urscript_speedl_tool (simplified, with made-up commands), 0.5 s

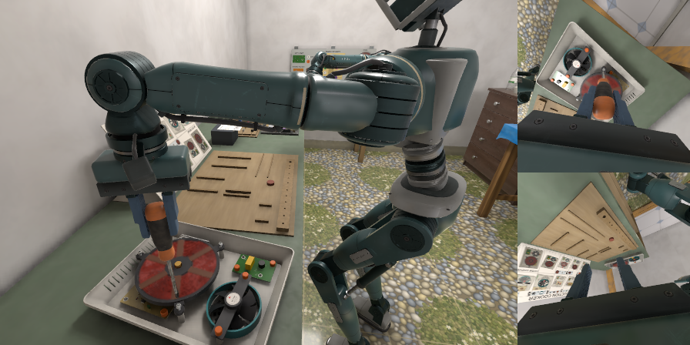R 176 253 1090, -41 70 -59, 83 1 -56, 46. L -151 255 309, 0 100 0, -99 0 -15, 29. Base. Camera 1275, 0 47 88, 100 1 0

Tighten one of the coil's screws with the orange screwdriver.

right: speedl(in_tool([0.000, 0.000, 0.000, 0.00, 0.00, 0.00]), a=5)
right: rq_move(147)
left: speedl(in_tool([-0.001, 0.000, 0.004, 0.01, 0.00, -1.96]), a=5)
left: rq_move(218)
set_base([0.000, 0.000, 0.000])
